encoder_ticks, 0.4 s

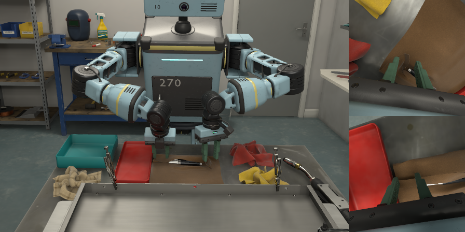R joints 107 22 -103 96 -77 82 -109, 404 -73 31, -34 0 -94, 0 100 0, 36. L joints 110 30 -101 105 -95 79 -79, 458 111 56, 0 0 -100, 43 -90 0, 35. Torso joints 446. Base. Camera 1607 13 659, -93 -3 -36, -3 100 1
3263,2301,878,3138,1169,2980,807,36,3299,2393,900,3245,965,2949,1151,35,446,0,0,2048

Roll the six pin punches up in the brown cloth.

3252,2298,873,3130,1159,2971,803,36,3289,2390,895,3242,954,2940,1155,35,446,0,0,2048
